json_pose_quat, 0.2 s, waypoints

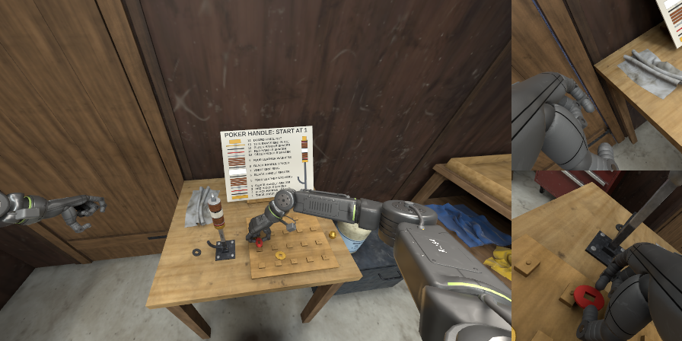R 453 -93 30, -14 3 -99, 6 100 2, 12, tips 14 21 91, 15 54 92, 5 37 57, -8 35 51, -18 34 46. L 524 370 201, -9 -33 -94, -97 25 0, 25, tips 13 -13 91, 14 -65 92, 5 -36 62, -8 -33 56, -18 -33 50. Base. Camera 138 -17 621, 76 -16 -62, -21 -98 0
{"right": {"position": [0.453, -0.093, 0.030], "rotation": [0.073, -0.027, -0.997, -0.013], "gripper": 0.012, "thumb": [0.014, 0.021, 0.091], "index": [0.015, 0.054, 0.092], "middle": [0.005, 0.037, 0.057], "ring": [-0.008, 0.035, 0.051], "little": [-0.018, 0.034, 0.046]}, "left": {"position": [0.524, 0.370, 0.201], "rotation": [0.139, 0.602, -0.779, 0.106], "gripper": 0.025, "thumb": [0.013, -0.013, 0.091], "index": [0.014, -0.065, 0.092], "middle": [0.005, -0.036, 0.062], "ring": [-0.008, -0.033, 0.056], "little": [-0.018, -0.033, 0.050]}, "base": [0.000, 0.000, 0.000]}

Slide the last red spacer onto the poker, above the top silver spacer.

{"right": {"position": [0.443, -0.091, 0.027], "rotation": [0.104, -0.028, -0.994, -0.014], "gripper": 0.009, "thumb": [0.014, 0.022, 0.089], "index": [0.015, 0.051, 0.091], "middle": [0.005, 0.037, 0.058], "ring": [-0.008, 0.035, 0.050], "little": [-0.017, 0.034, 0.046]}, "left": {"gripper": 0.026, "middle": [0.005, -0.037, 0.061], "ring": [-0.009, -0.033, 0.056]}}
